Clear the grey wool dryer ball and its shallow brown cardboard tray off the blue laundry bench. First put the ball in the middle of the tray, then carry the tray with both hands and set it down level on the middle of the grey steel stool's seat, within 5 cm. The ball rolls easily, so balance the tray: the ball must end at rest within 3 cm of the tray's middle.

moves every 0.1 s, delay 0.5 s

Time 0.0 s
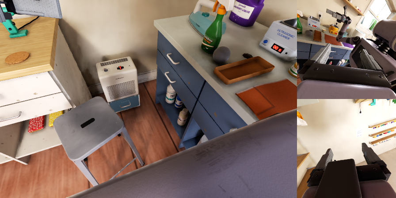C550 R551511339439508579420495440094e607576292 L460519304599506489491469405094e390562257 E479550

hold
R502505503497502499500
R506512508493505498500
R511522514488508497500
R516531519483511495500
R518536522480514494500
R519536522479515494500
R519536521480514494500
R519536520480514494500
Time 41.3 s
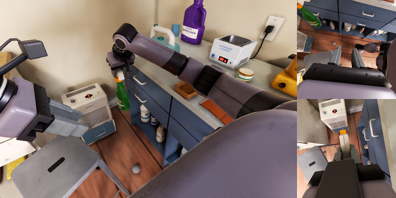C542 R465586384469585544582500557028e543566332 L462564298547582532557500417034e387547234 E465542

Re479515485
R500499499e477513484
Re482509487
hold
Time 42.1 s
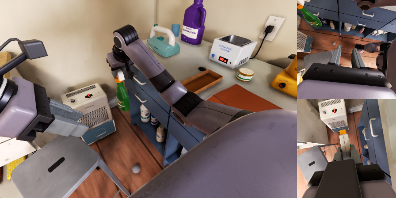C542 R465586384469585544582500557028e527581321 L462564298547582532556500417034e387547234 E465542

R501531498
R502539497
R503545497
R503549496499501499500
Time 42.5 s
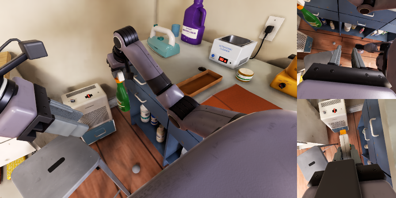C542 R465589384469584544582500557028e527583319 L462564298547582532556500417034e387547234 E465542

R502549497
R502548496
R503548496
R503549496
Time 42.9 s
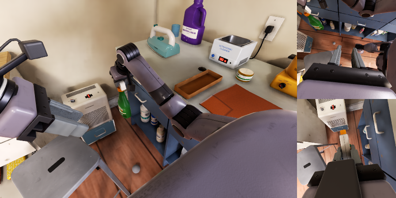C542 R465604383469584544582500557028e531591314 L462564298547582532556500417034e387547234 E465542

R502548497
R502546497
R502542497
R502536496
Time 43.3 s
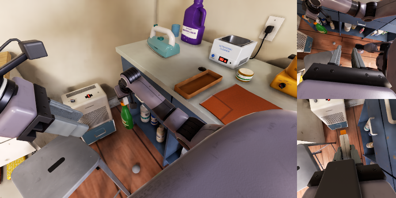C542 R466626382470585544583500556028e534597309 L462564298547582532557500417034e387547234 E465542

R501529497
R501522498
R501514499
R500506499
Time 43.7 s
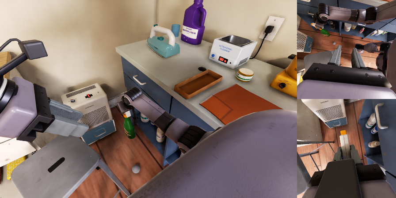C542 R467648381470585544583500556028e534600305 L462564298547582532557500418034e387547234 E465542

hold
hold
hold
hold
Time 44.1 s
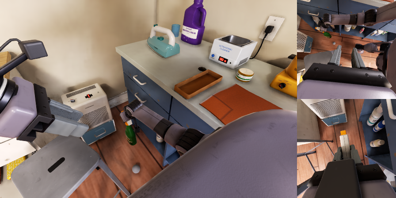C542 R467661380470585544583500556028e532600304 L462564298547582532557500417034e387547234 E465542

R501500500 L500502500
R501504500e501506500 L500506500e500505500
R500508500e501511500 L500510499e500510500
R500512499e501515500 L500513499e500514500
R500515500e500517500 L500516500e500517500
